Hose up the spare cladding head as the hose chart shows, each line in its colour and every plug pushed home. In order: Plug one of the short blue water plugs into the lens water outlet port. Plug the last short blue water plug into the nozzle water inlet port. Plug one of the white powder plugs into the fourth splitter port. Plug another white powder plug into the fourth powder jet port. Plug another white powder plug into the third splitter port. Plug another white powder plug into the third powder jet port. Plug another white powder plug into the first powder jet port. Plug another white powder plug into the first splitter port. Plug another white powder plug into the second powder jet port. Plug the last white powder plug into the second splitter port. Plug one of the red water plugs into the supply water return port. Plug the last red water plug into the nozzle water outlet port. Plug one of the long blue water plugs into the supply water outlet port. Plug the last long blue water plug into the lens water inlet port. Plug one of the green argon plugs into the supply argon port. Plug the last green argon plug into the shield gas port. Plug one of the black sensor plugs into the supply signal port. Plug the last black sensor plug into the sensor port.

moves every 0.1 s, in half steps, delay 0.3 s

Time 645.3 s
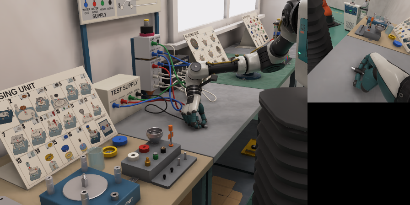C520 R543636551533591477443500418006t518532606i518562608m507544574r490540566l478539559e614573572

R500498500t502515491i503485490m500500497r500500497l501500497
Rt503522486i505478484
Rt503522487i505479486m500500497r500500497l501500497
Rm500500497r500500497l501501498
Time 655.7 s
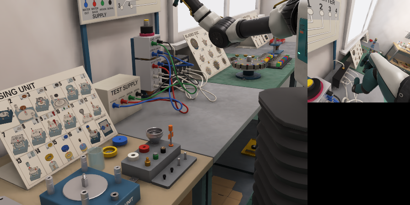C520 R528519640479591536548478585025t516520607i516574607m507544574r490540566l479539559e567545571

R526444492512504489500
R516464494507502493500
R508482497505502497500
hold
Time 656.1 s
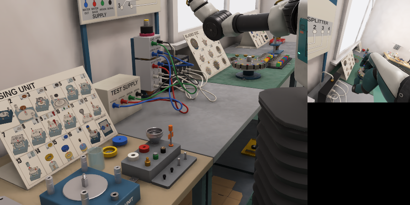C520 R537501639490587549547461579025t516520607i516574607m507544574r490540566l479539559e561537568

hold
hold
hold
hold
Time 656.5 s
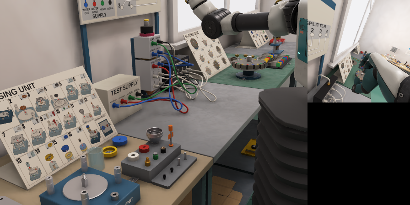C520 R538498639493585551547457577025t516520607i516574607m507544574r490540566l479539559e560536568

hold
hold
hold
hold
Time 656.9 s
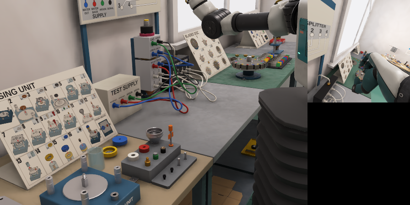C520 R538498639493585552547457577025t516520607i516574607m507544574r490540566l479539559e560536568

hold
hold
hold
hold
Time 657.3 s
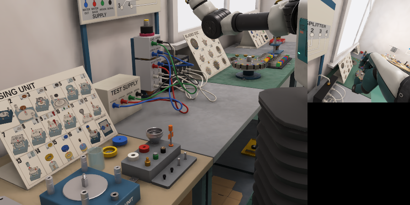C520 R538498639493585552547457577025t516520607i516574607m507544574r490540566l479539559e560536568

done
